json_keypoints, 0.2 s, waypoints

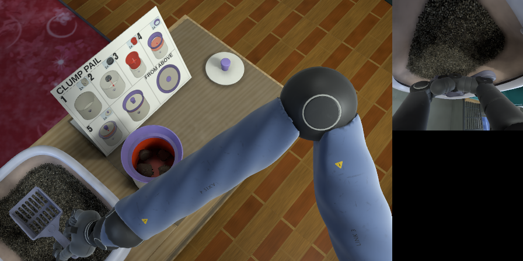R 776 149 147, 47 42 -77, -68 73 -1, 0, tips 0 -3 165, 15 -26 118, -15 32 178. Base. Camera 444 -28 1173, 30 -26 -92, -65 -76 0
{"arm": {"points": [719.6, 98.1, 240.1, 783.1, 141.8, 147.6, 769.5, 156.4, 147.3], "thumb": [0.0, -3.0, 164.9], "index": [15.2, -25.9, 118.4], "middle": [-15.2, 31.8, 178.0]}, "base": [0.0, 0.0, 0.000]}

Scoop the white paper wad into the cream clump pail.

{"arm": {"points": [719.5, 98.1, 240.3, 783.0, 141.6, 147.7, 769.4, 156.3, 147.5], "thumb": [0.0, 2.8, 162.0], "index": [15.2, -26.2, 118.5], "middle": [-15.2, 15.5, 173.1]}, "base": [0.0, 0.2, 0.000]}
